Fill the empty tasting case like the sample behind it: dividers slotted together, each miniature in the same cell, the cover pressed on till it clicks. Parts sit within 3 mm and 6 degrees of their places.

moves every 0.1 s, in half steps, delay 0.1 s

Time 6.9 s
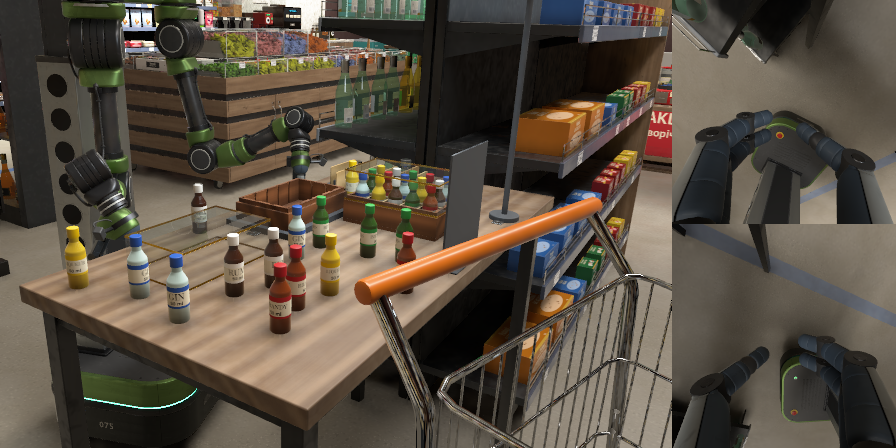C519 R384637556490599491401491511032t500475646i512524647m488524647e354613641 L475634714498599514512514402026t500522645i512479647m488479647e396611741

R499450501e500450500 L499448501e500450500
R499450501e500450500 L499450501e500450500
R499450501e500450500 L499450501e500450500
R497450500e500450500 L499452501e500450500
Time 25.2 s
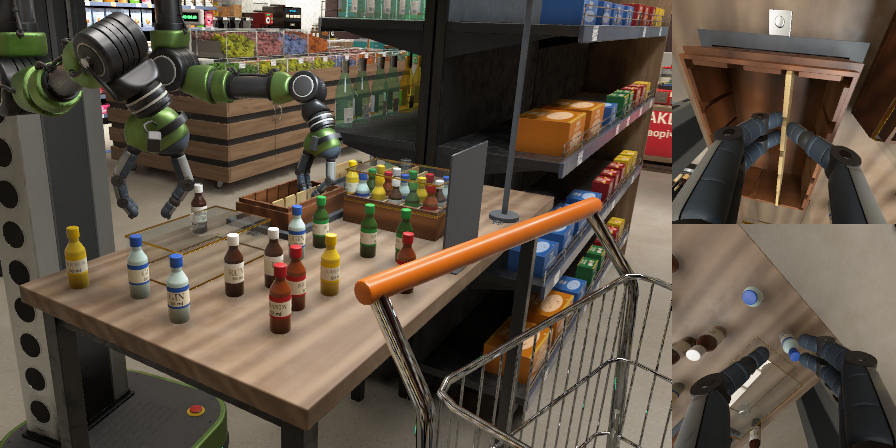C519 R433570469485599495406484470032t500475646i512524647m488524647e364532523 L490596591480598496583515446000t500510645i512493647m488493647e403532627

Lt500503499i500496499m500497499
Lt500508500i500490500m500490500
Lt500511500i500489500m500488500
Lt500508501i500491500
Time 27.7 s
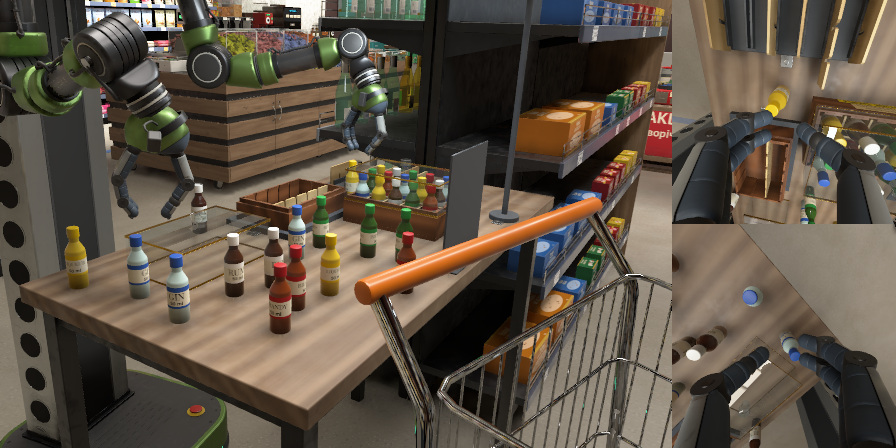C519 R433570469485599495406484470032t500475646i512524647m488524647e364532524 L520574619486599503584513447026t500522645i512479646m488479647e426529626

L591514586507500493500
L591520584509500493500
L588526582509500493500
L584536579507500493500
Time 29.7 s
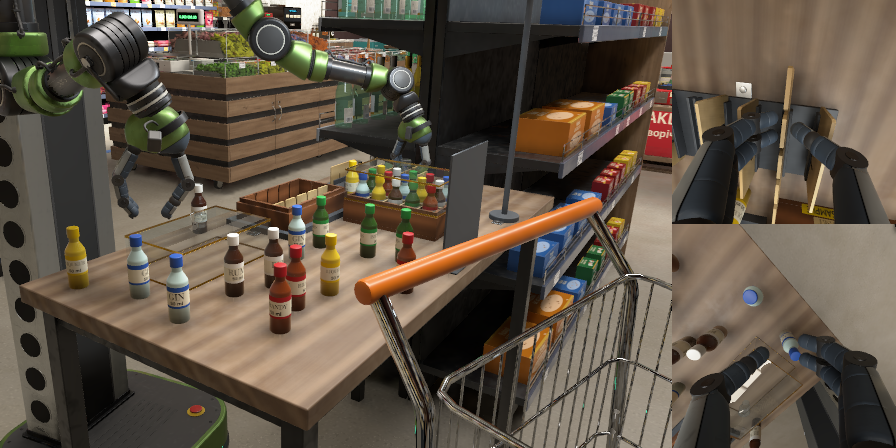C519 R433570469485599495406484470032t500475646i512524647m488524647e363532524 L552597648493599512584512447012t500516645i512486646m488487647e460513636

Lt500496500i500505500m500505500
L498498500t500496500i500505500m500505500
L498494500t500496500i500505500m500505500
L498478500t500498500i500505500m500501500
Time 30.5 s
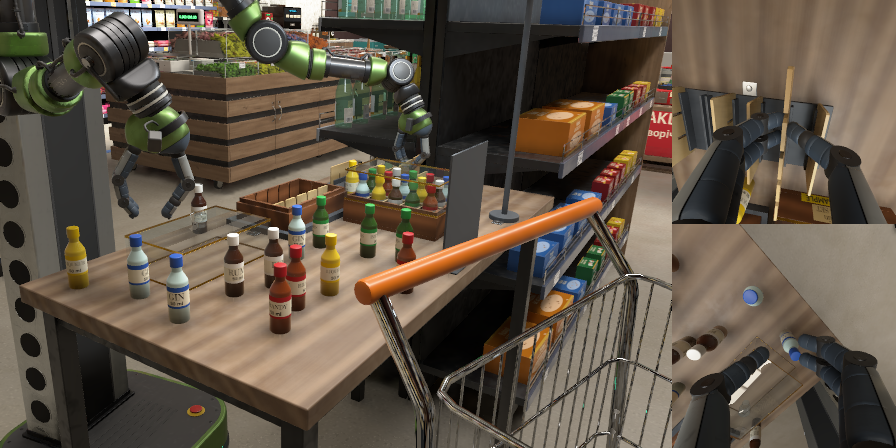C519 R433570469485599495406484470032t500475646i512524647m488524647e363532524 L552589648493599512584512447000t500509645i512493646m488494646e458515636

L487372494m500519490
L464386475
L437408456498498500500t500479488
L412436436i500517491
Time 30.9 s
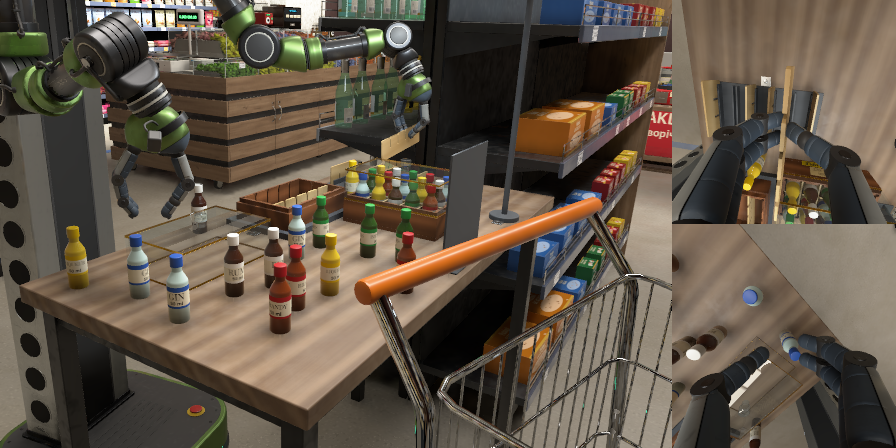C519 R433570469485599495406484470032t500475646i512524647m488524647e363532524 L549568646494599512584512447000t500508644i512493646m488494646e453518635

L398458426498500502500
L392478420
L389490419
L390498421498500502500
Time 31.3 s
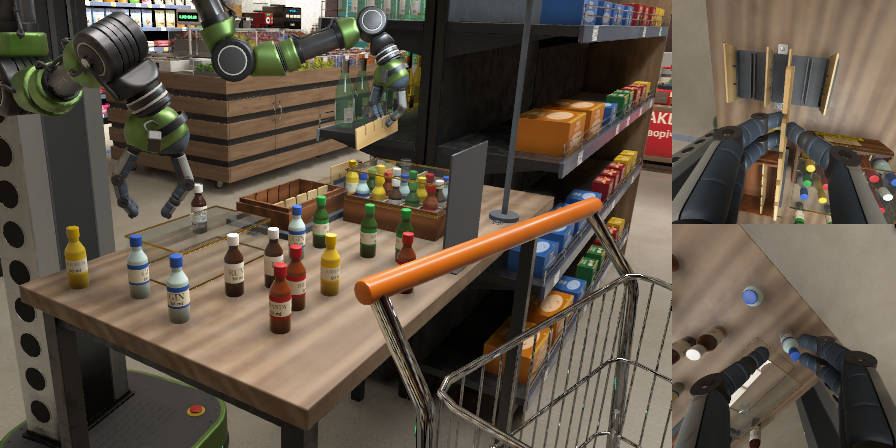C519 R433570469485599495406484470032t500475646i512524647m488524647e363532524 L531561633494599511584511447000t500508644i512493646m488494646e439525630

L390502421
L390504421496500503500
L392508420
L392512422
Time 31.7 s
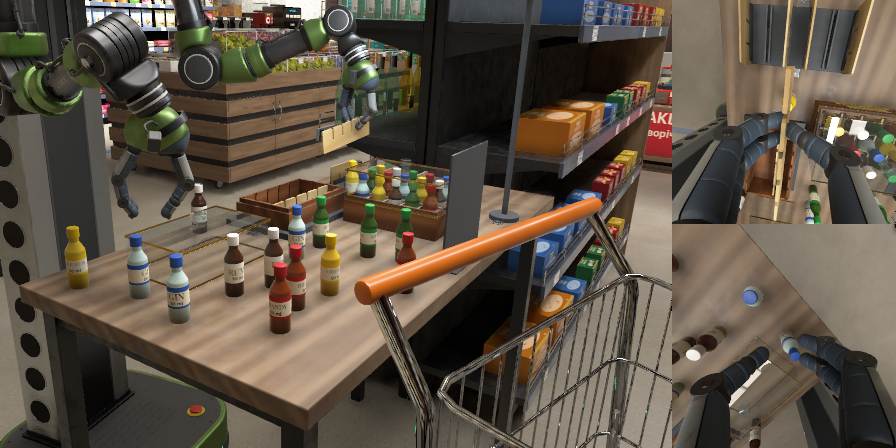C519 R433570469485599495406484470032t500475646i512524647m488524647e364532524 L512561619493599510584511447000t500508644i512493646m488494646e421530626

L392518422498500502500
L394528424
L399540428
L410560436498500502500
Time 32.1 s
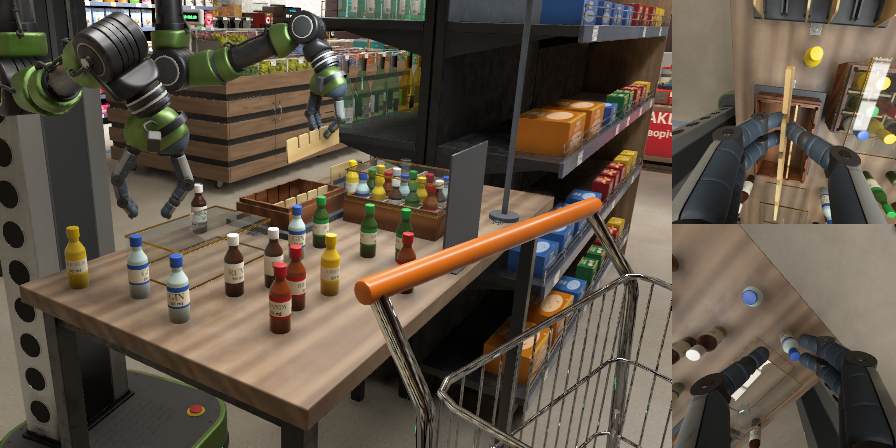C519 R433570469485599495406484470032t500475646i512524647m488524647e364532524 L493565605492599510584512447000t500508644i512493646m488494646e404532626

L424574448
L451574467
L473562484498500500500
L491538493
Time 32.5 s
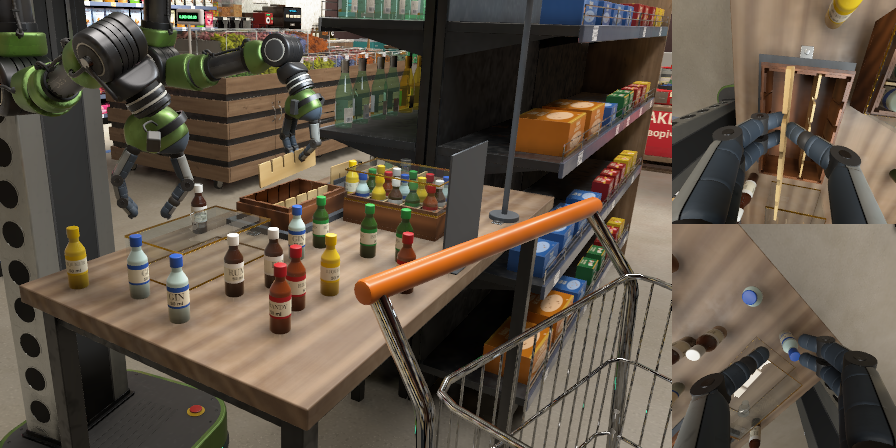C519 R433570469485599495406484470032t500475646i512524647m488524647e364532523 L481577596492599509584512447000t500508644i512493646m488494646e392531631

L496518499
hold
hold
hold
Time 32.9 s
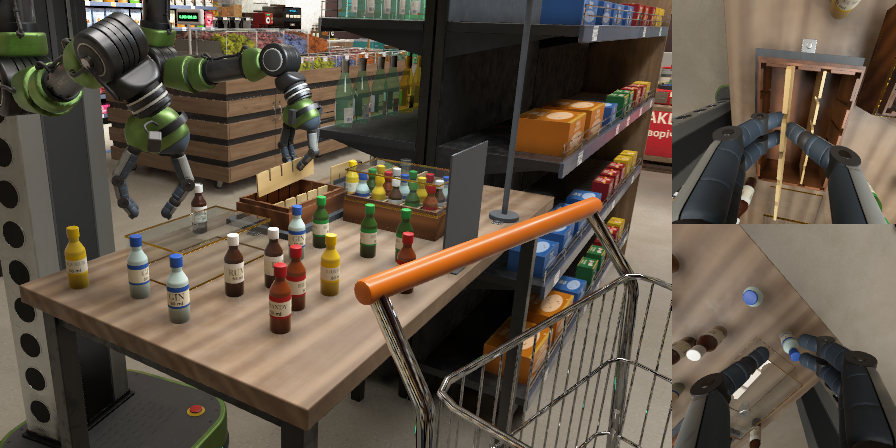C519 R433570469485599495406484470032t500475646i512524647m488524647e364532523 L481581595492599509584512447000t500508644i512493646m488494646e391531632

L500498502494500503500
L501498504491502507500
L501500506489502510500
L499502506489502510500
L499512504
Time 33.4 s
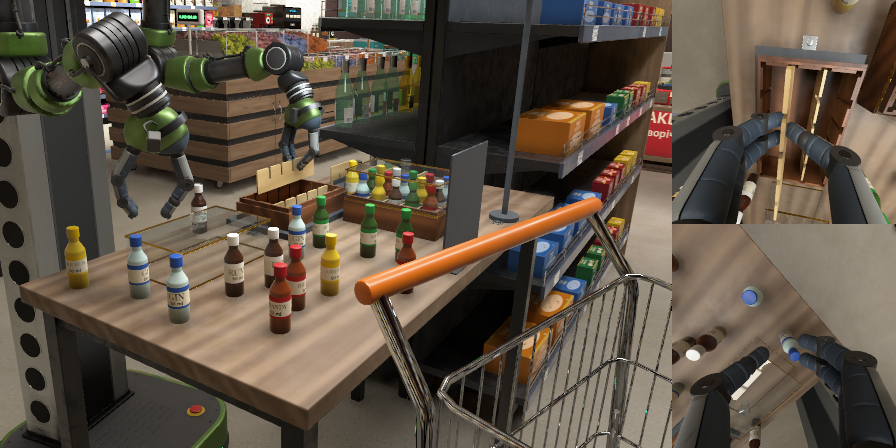C519 R433570469485599495406484470032t500475646i512524647m488524647e364532523 L481581596488599505583512446000t500508644i512493646m488494646e391531631

L498522502
L498524500
L498518500
L500512502
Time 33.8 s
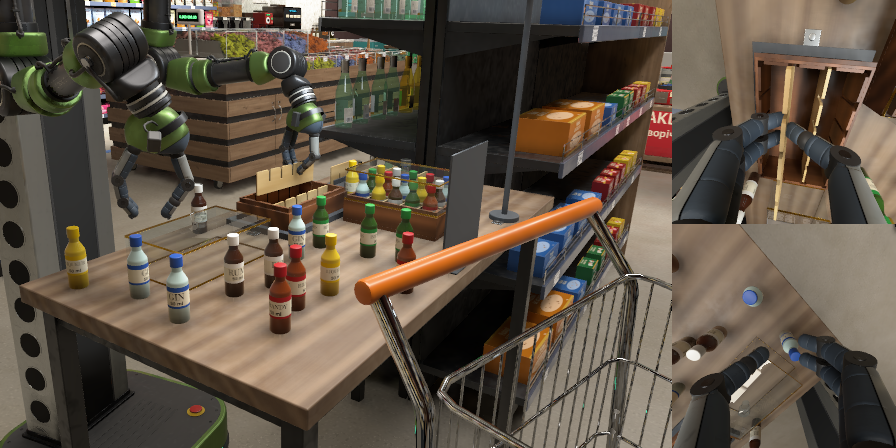C519 R433570469485599495406484470032t500475646i512524647m488524647e364532523 L481584596486599502583513445000t500508644i512493646m488494646e392531630

L501508504502500500500
L500512502504500497500
L498520500506500497500
L496538499
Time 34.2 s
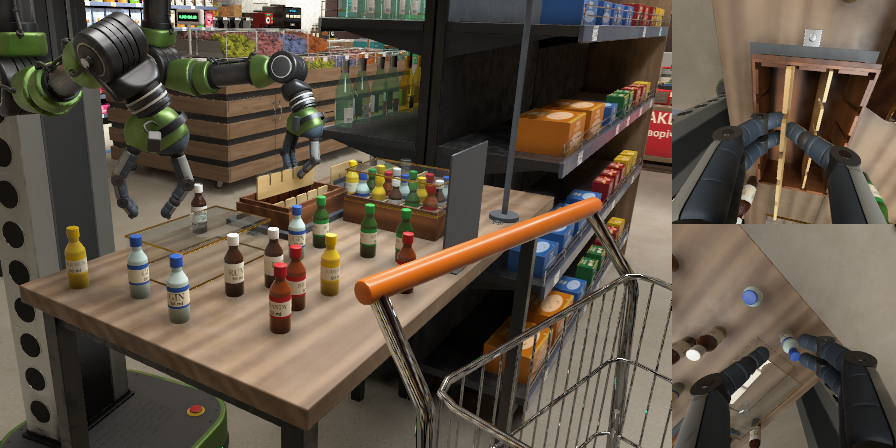C519 R433570469485599495406484470032t500475646i512524647m488524647e364532523 L481587596486599503583513445000t500508644i512493646m488494646e392531630

L496550499502500498500
L498546500
L498534500t500480489m500520489
L498520500
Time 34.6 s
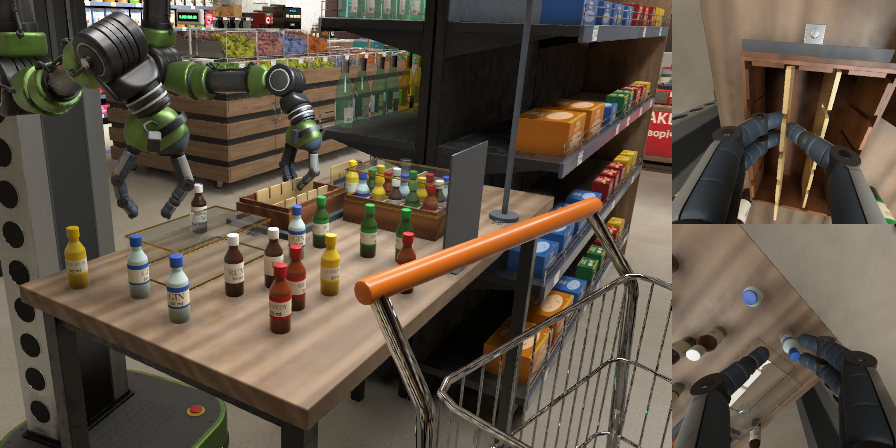C519 R433570469485599495406484470032t500475646i512524647m488524647e364532523 L481594596487599505583513446000t500508644i512493646m488494646e392531631

L498510500
L498504500
hold
hold
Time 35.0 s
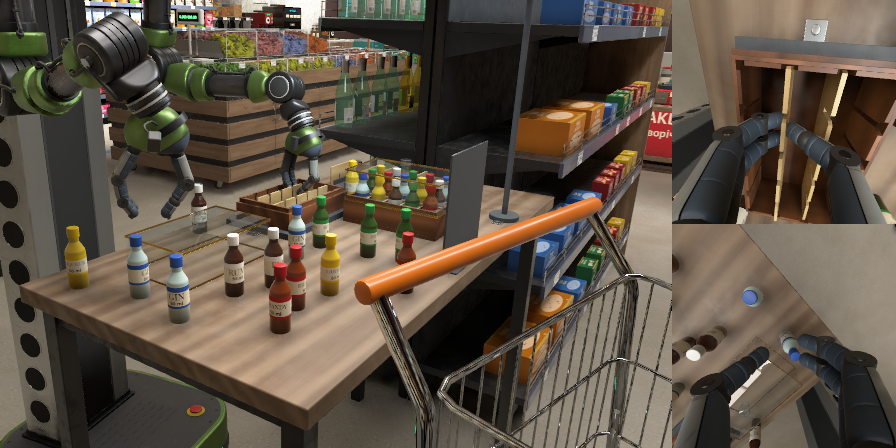C519 R433570469485599495406484470032t500475646i512524647m488524647e364532523 L481597596487599505583513446000t500509644i512494646m488494646e392531631

hold
Lt500489495i500509495m500510495
L498500502t500499500i500501500m500501500
Lt500501500i500499500m500499500
Lt500502500i500498500m500498500
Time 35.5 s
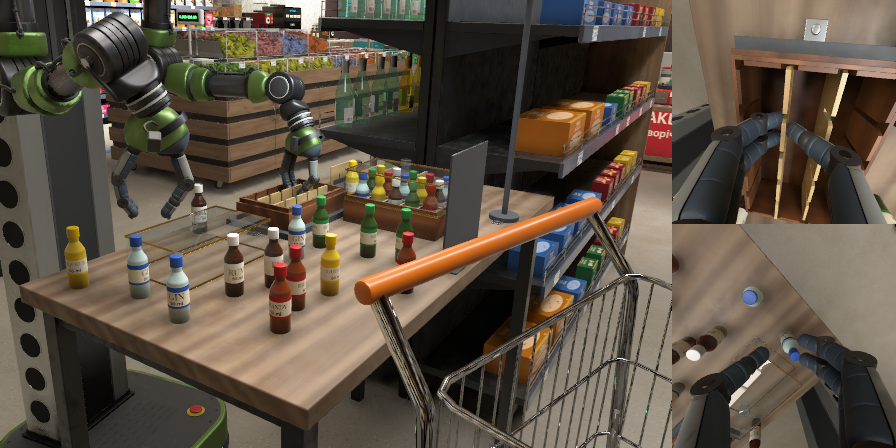C519 R433570469485599495406484470032t500475646i512524647m488524647e364532523 L481597596487599505583513446000t500510645i512492646m488493647e392531631

Lt500503499i500497499m500497499
Lt500508500i500491500m500490500
Lt500511501i500489501m500488500
Lt500508501
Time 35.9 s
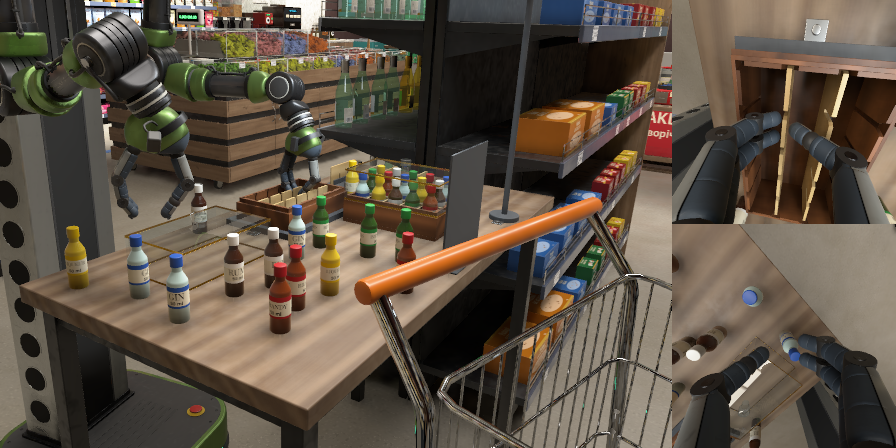C519 R433570469485599495406484470032t500475646i512524647m488524647e364532523 L481597596487599505583513446012t500516644i512487646m488486646e392531631

Lt500505501i500495500
Lt500505501i500495500m500496500
Lt500506501i500495501m500495501
Li500494501m500495501
Lt500507501m500495501
Lt500508502i500494501
L498500500t500508502i500494501m500495501
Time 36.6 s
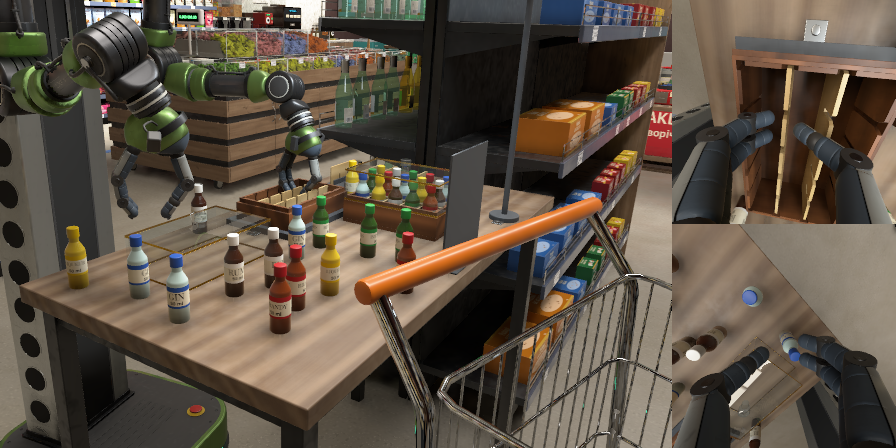C519 R433570469485599495406484470032t500475646i512524647m488524647e364532523 L481596596488599505583513446022t500519644i512481646m488480646e392531631

L498496500t500508502
L500486500t500508502
L500470500i500496501
L503460506t500506501i500499500m500500501
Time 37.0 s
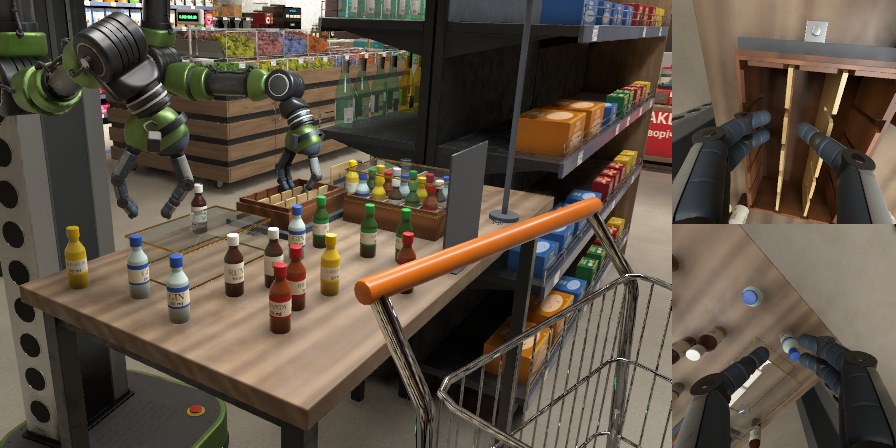C519 R433570469485599495406484470032t500475646i512524647m488524647e364532523 L481595596487599505583513446031t500525646i512476647m488476647e392531631

L504458514t500499500i500502500m500502500
L512464539t500495499i500503500m500503500
L524470571502500500500m500502499
L538476600
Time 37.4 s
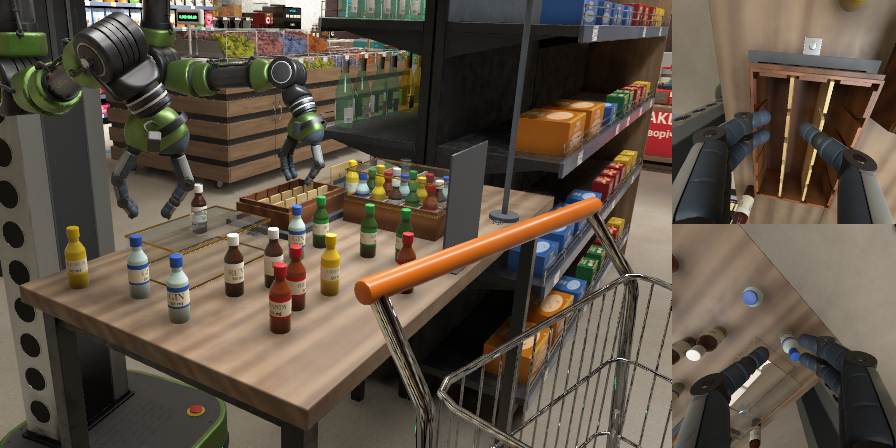C519 R433570469485599495406484470032t500475646i512524647m488524647e364532523 L482588600487599505583513446030t500525646i512478647m488478647e391531630

L547480615
L549486620502500498500
L547490621
L545492621
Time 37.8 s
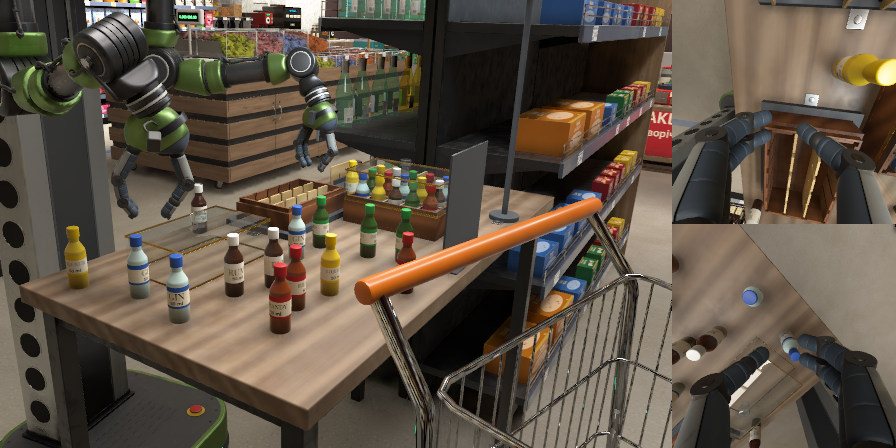C519 R433570469485599495406484470032t500475646i512524647m488524647e364532523 L491585620488599505583513446027t500523646i512478647m488479646e396532627

L545494621
L548496622504498497500
L548498622
L547504621
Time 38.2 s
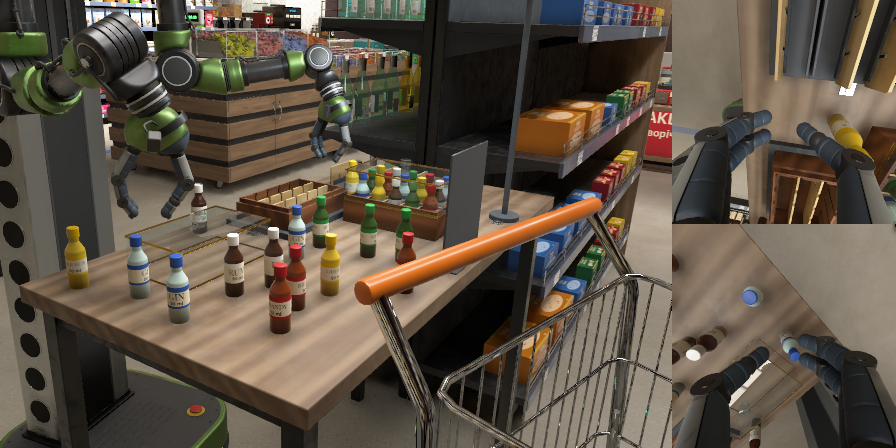C519 R433570469485599495406484470032t500475646i512524647m488524647e364532523 L501584644489599506584512447027t500523646i512478647m488479646e409532628

L545510617
L538518598
L526524569
L514524538
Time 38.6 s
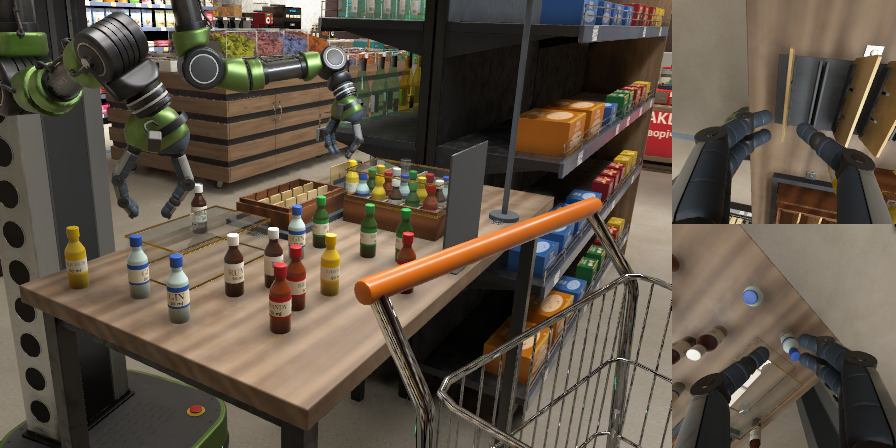C519 R433570469485599495406484470032t500475646i512524647m488524647e364532523 L507587661489599506584512447027t500523646i512478647m488479646e418531632

hold
hold
hold
hold
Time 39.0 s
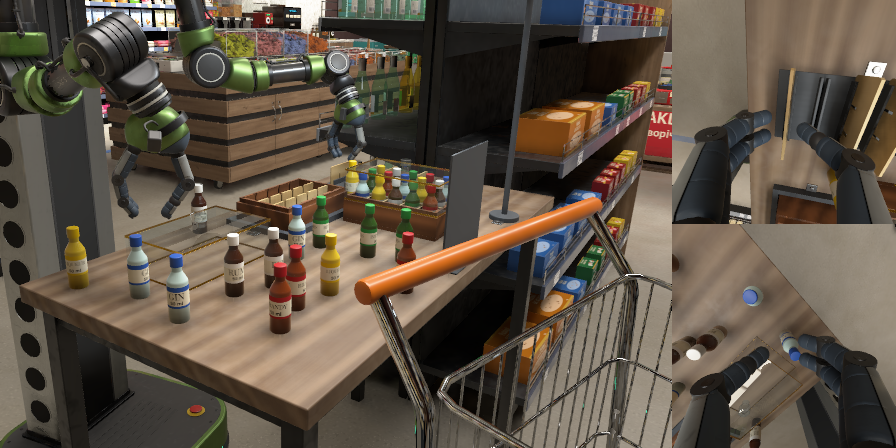C519 R433570469485599495406484470032t500475646i512524647m488524647e364532524 L509589664489599506584513447027t500523646i512478647m488479646e421530634

hold
hold
L498518500500500498500t500495500i500505500m500504500
L496534499t500494500i500506500m500505500
L496542499t500494500i500506500
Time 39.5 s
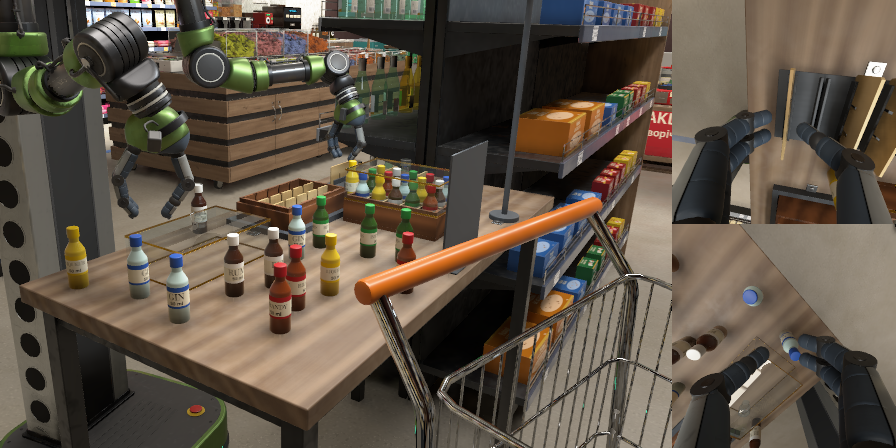C519 R433570469485599495406484470032t500475646i512524647m488524647e364532523 L509590664490599507584512447025t500522646i512479647m488479646e421530634

L496534501t500494500i500506500m500505500
L498524500t500494500i500506500m500505500
L498516500t500494500i500506500m500505500
Lt500494500i500506500m500505500
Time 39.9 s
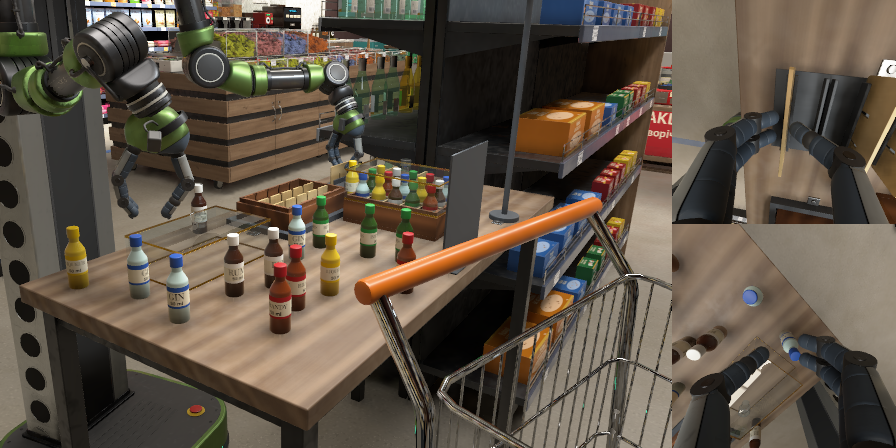C519 R433570469485599495406484470032t500475646i512524647m488524647e364532523 L508597664490599506584512447009t500513646i512488647m488486647e421530634

Lt500494499i500506499m500505500
Li500506499m500505500
L498496500t500500499i500501499m500505500
L498480500t500494498i500505498m500503499
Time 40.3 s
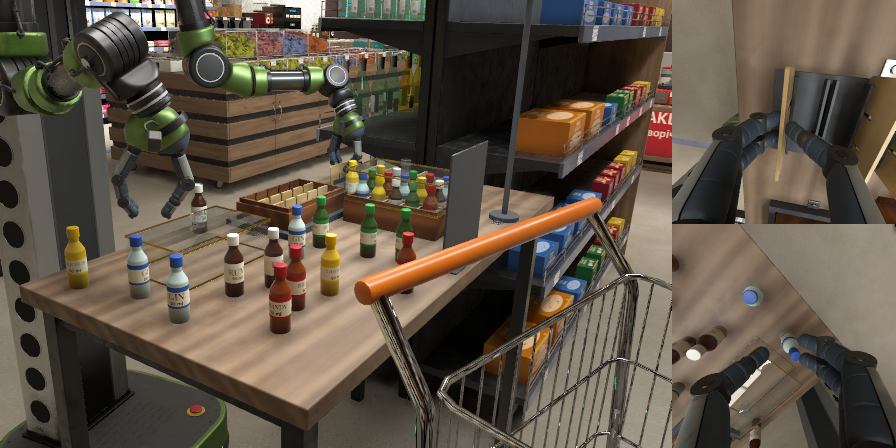C519 R433570469485599495406484470032t500475646i512524647m488524647e364532523 L508598664490599506584512447001t500509646i512491647m488490647e421530634

L498456498500502500500t500484492i500512494m500509495
L494422487500508500500t500476487i500518491m500515492
L488400471502518498500t500476485i500521489m500518490
L481402454502530498500
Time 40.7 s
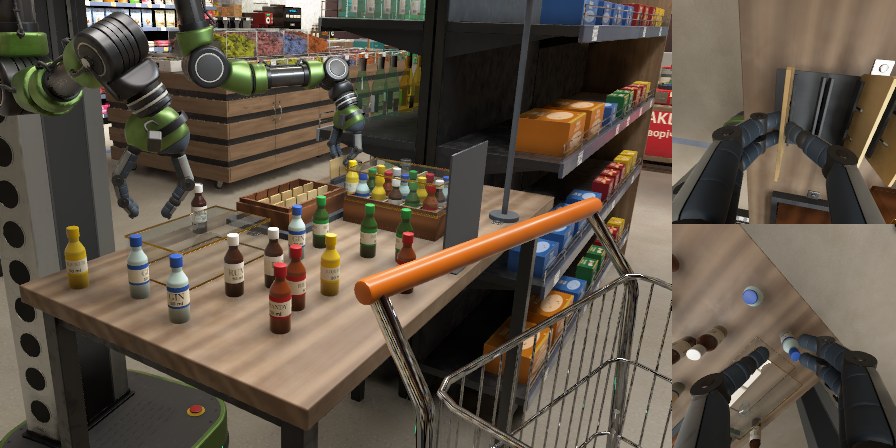C519 R433570469485599495406484470032t500475646i512524647m488524647e364532523 L508591663490599507583512445000t500507645i512492647m488491646e420530634

L477420441500540498500t500478487
L476442433500546500500
L478458430500548500500
L478470430500548500500
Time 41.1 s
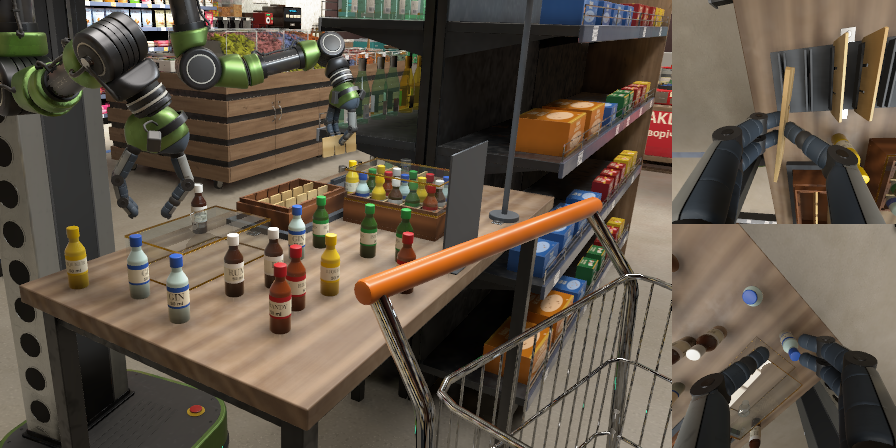C519 R433570469485599495406484470032t500475646i512524647m488524647e364532523 L505576654494599509569511429000t500507644i512492647m488492646e416531631

L476478431500546498500
L476482431500546498500
L474484431500546498500
L474488431500548500500
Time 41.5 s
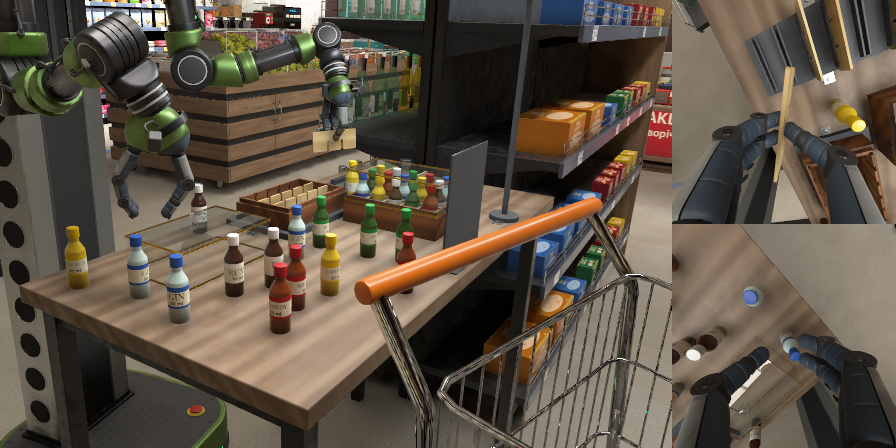C519 R433570469485599495406484470032t500475646i512524647m488524647e364532523 L502572642498599512546511412000t500507644i512492647m488492646e413532629

L476490431500548498500
L476494433500548498500
L476494433500546498500
L476496433500546500500
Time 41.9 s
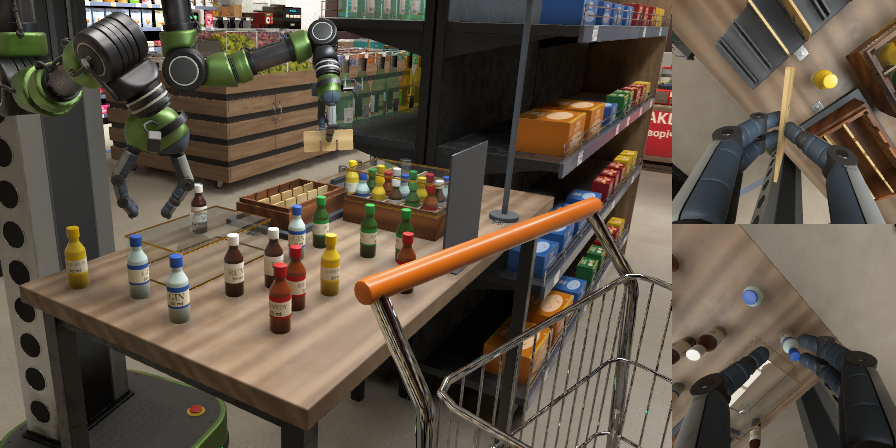C519 R433570469485599495406484470032t500475646i512524647m488524647e364532523 L498570629502599512518512402000t500507644i512492647m488492646e410532627

L476496431500546500500
L476500431500548498500
L476502433500548498500
L476506433500548498500
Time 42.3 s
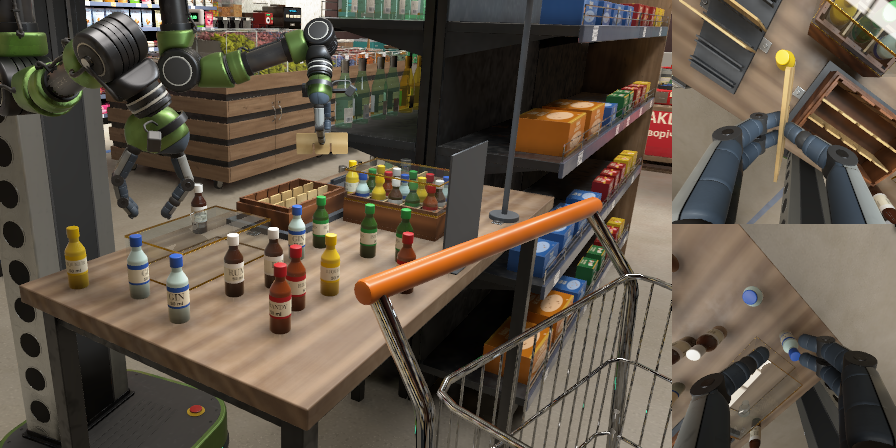C519 R433570469485599495406484470032t500475646i512524647m488524647e364532523 L494570617506599512490512401000t500507644i512492647m488492646e408532627

L476510433500546500500
L476522433500546498500
L477534437500544498500
L481544452498534500500
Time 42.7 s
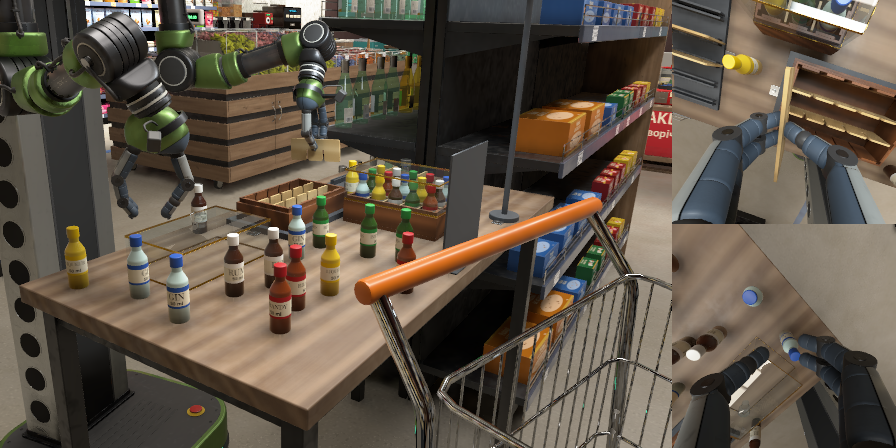C519 R433570469485599495406484470032t500475646i512524647m488524647e364532523 L490572604511599510462513409000t500507644i512492647m488492646e407532626

L488546471498520500500
L494534489
hold
L498504500500502500500
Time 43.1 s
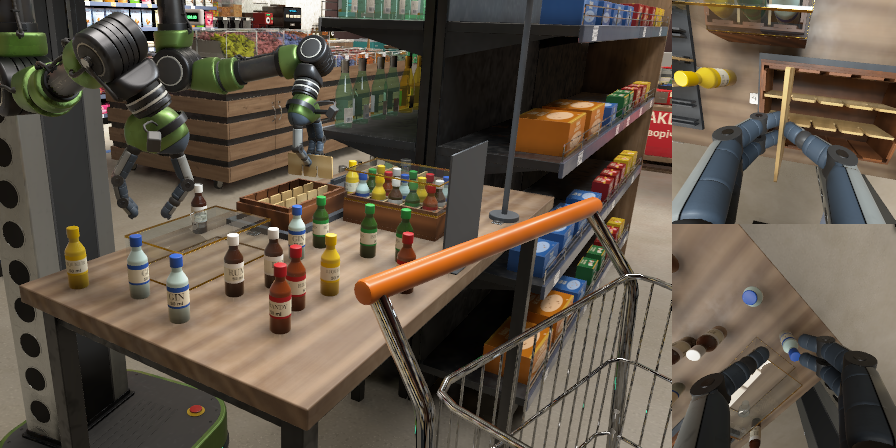C519 R433570469485599495406484470032t500475646i512524647m488524647e364532523 L488579598512599507448513416000t500507644i512492647m488492646e406532626

hold
hold
L500512498502498498500
L500526498505496495500t500479488m500519490
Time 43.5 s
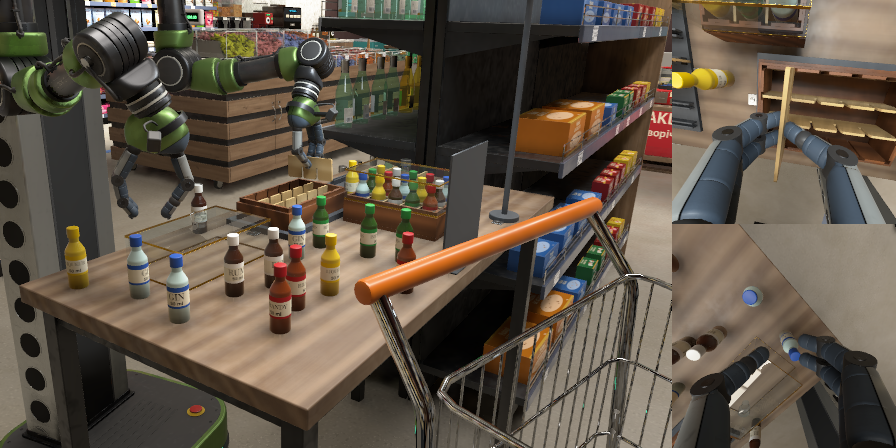C519 R433570469485599495406484470032t500475646i512524647m488524647e364532523 L488580597512599507447513416000t500507644i512492647m488492646e406532626

L498528498
L498520500
L496512503502500500500
L496510503503500504500
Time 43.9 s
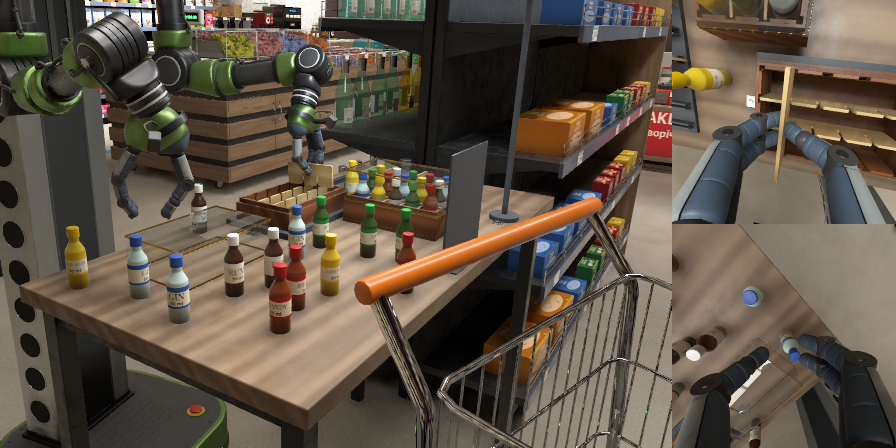C519 R433570469485599495406484470032t500475646i512524647m488524647e364532523 L488584597514599510449516416000t500507644i512492647m488492646e405532626

L498514500505500505500
L502522498505500507500
L502538498
L502550500503500504500
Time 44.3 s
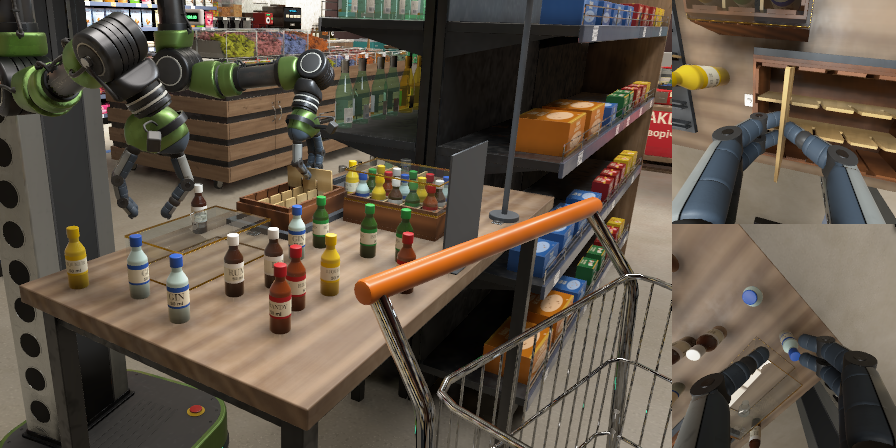C519 R433570469485599495406484470032t500475646i512524647m488524647e364532523 L488587597511599512448516416000t500507644i512492647m488492646e407532626

L500548500
L498536500
L498520500
L498512500
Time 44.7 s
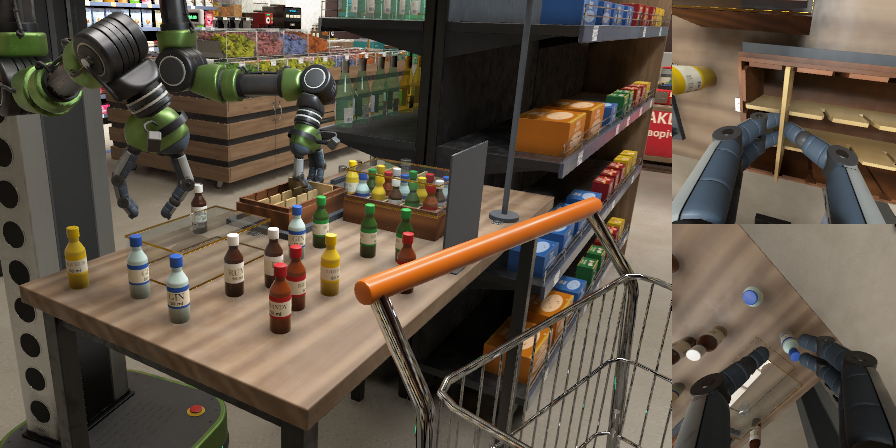C519 R433570469485599495406484470032t500475646i512524647m488524647e364532523 L488596597509599514448516416000t500507644i512492647m488492646e409532625

hold
hold
hold
Lt500484492i500516492m500515493
Lt500494498i500506498m500505498
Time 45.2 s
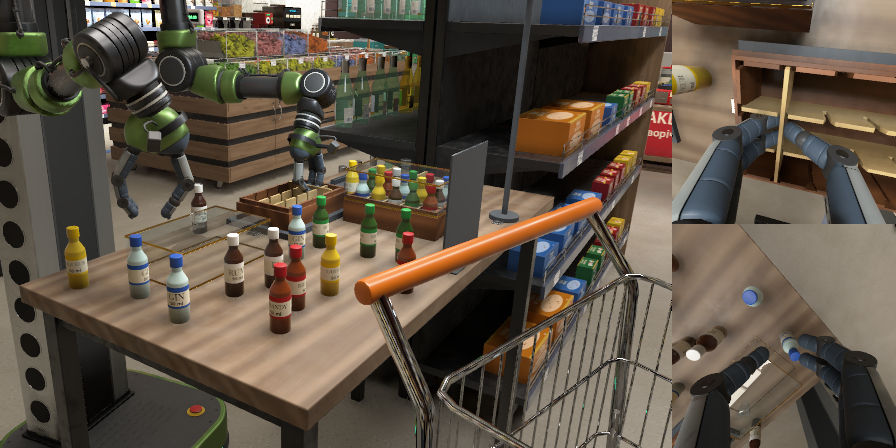C519 R433570469485599495406484470032t500475646i512524647m488524647e364532523 L488597597509599514448516416000t500507644i512492647m488492646e408532625

Lt500501500i500499500m500499500
Lt500502500i500498500m500498500
Lt500503500i500497500m500497500
L498500502t500503500i500496500m500496500
